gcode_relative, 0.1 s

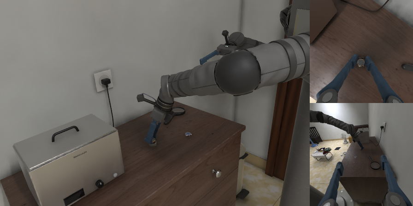R 373 -306 228, 56 78 -28, 82 -57 6, 124. L 652 80 37, 39 -10 -91, -26 -97 0, 24. Camera 484 880 553, 16 -90 -41, -99 -14 -8

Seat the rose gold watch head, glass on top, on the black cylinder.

T2 G91 G1 X0.0 Y0.0 Z0.0 A0.0 B0.0 C0.0 S34.0
